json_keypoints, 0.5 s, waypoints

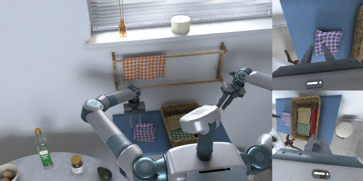R 589 -276 221, 14 35 -93, 0 -94 -35, 27. L 672 234 72, -1 0 -100, 4 -100 0, 42. Base. Camera -752 311 1364, 81 -5 -58, -10 -99 -5
{"right": {"points": [572.0, -317.2, 332.6, 588.6, -254.0, 229.3, 588.6, -297.6, 213.1]}, "left": {"points": [672.5, 234.3, 192.2, 672.9, 203.6, 72.1, 670.7, 265.3, 72.2]}, "base": [0.0, 0.0, 0.000]}

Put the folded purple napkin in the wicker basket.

{"right": {"points": [571.9, -317.4, 332.6, 588.5, -254.1, 229.3, 588.5, -297.7, 213.1]}, "left": {"points": [669.5, 239.6, 169.5, 663.4, 209.6, 49.4, 673.9, 270.5, 49.6]}}
